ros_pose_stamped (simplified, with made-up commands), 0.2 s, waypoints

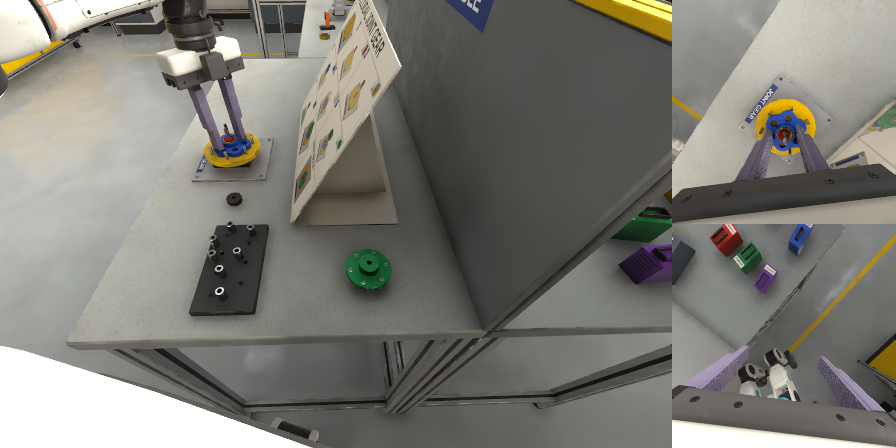R 310 -340 230, 0 0 -100, -64 -77 0, 128. L 584 372 57, -5 -6 -100, 91 -42 -2, 42. Base. Head 15 49. Camera 145 21 387, 63 17 -76, 27 -96 0
right_pose: {position: {x: 0.3095, y: -0.3400, z: 0.2297}, orientation: {x: -0.940, y: 0.341, z: -0.002, w: 0.001}}
right_gripper: {position: 0.1280}
left_pose: {position: {x: 0.5843, y: 0.3719, z: 0.0575}, orientation: {x: 0.842, y: 0.537, z: -0.037, w: 0.010}}
left_gripper: {position: 0.0424}
base: {forward: 0.0000, left: 0.0000, turn_left: 0.000}
head: {pan: 0.269, tilt: 0.862}

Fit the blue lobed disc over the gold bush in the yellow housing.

right_pose: {position: {x: 0.3098, y: -0.3398, z: 0.2293}, orientation: {x: -0.940, y: 0.341, z: -0.001, w: 0.001}}
left_pose: {position: {x: 0.5846, y: 0.3720, z: 0.0776}, orientation: {x: 0.842, y: 0.537, z: -0.038, w: 0.010}}
base: {forward: -0.0001, left: 0.0001, turn_left: 0.000}
